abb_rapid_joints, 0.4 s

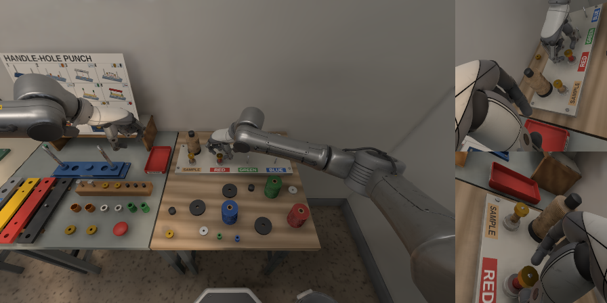R joints 54 30 -64 98 54 -55 11, 636 32 62, 0 0 -100, 47 89 0, 20, tips 15 25 123, 17 76 124, 7 47 79, -11 44 70. L joints 84 92 -98 131 78 -30 17, 549 299 223, 0 0 -100, -70 71 0, 12, tips 16 -31 122, 18 -71 123, 7 -47 80, -11 -43 71. Torso joints 752. Base. Head 0 48. Camera 135 2 649, 67 0 -75, 0 -100 0
T_ROB_R: MoveAbsJ [53.9,30.4,-63.5,97.6,54.5,-55.4,11.1], vmax, fine, tool0;
T_ROB_R: g_MoveTo 19.8;
T_ROB_R: Set_thumb [15.5,25.3,122.5];
T_ROB_R: Set_index [17.1,75.8,123.5];
T_ROB_R: Set_middle [7.0,46.7,79.0];
T_ROB_R: Set_ring [-10.6,43.5,70.4];
T_ROB_L: MoveAbsJ [83.9,91.6,-97.5,131.1,78.4,-30.4,17.4], vmax, fine, tool0;
T_ROB_L: g_MoveTo 12.2;
T_ROB_L: Set_thumb [16.4,-30.8,122.0];
T_ROB_L: Set_index [17.9,-71.4,123.3];
T_ROB_L: Set_middle [7.0,-47.1,80.4];
T_ROB_L: Set_ring [-10.8,-43.3,71.3];
Set_torso [752.2];
Set_base [0.0,0.0,0.0];
Set_head [-0.1,48.0];

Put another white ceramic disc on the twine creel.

T_ROB_R: MoveAbsJ [54.7,34.2,-61.6,103.2,56.7,-58.5,13.0], vmax, fine, tool0;
T_ROB_R: g_MoveTo 24.0;
T_ROB_R: Set_thumb [15.5,22.4,122.6];
T_ROB_R: Set_index [17.1,78.8,123.5];
T_ROB_R: Set_middle [6.2,46.7,80.4];
T_ROB_R: Set_ring [-10.6,43.2,71.3];
T_ROB_L: MoveAbsJ [83.9,91.6,-97.5,131.1,78.3,-30.4,17.6], vmax, fine, tool0;
T_ROB_L: g_MoveTo 12.6;
T_ROB_L: Set_thumb [16.3,-30.8,122.0];
T_ROB_L: Set_index [17.8,-71.2,123.3];
T_ROB_L: Set_middle [6.2,-47.2,80.3];
T_ROB_L: Set_ring [-10.8,-43.3,70.7];
Set_base [0.1,0.1,0.0];
